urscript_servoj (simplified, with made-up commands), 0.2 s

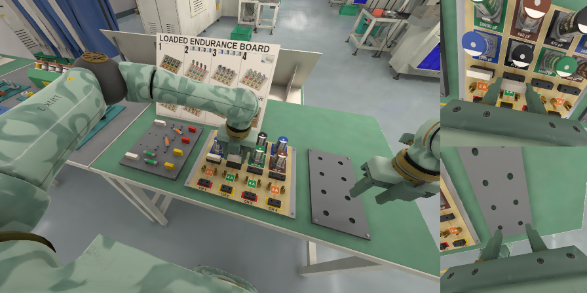R joints 80 62 -76 119 120 -114 94, 418 -284 103, 0 0 -100, 0 -100 0, 49. L joints 98 22 -104 97 115 -90 102, 468 71 57, 0 0 -100, 0 -100 0, 47. Torso joints 324. Base. Head 17 50. Camera 146 23 496, 62 19 -76, 29 -96 0
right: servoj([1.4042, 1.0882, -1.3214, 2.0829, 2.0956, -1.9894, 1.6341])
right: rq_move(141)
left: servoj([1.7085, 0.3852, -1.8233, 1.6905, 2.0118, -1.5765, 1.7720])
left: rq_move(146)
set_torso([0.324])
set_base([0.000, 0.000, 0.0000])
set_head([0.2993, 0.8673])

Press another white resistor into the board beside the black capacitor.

left: servoj([1.7058, 0.3848, -1.8239, 1.6894, 2.0090, -1.5748, 1.7709])
left: rq_move(169)
set_base([0.000, 0.000, -0.0001])
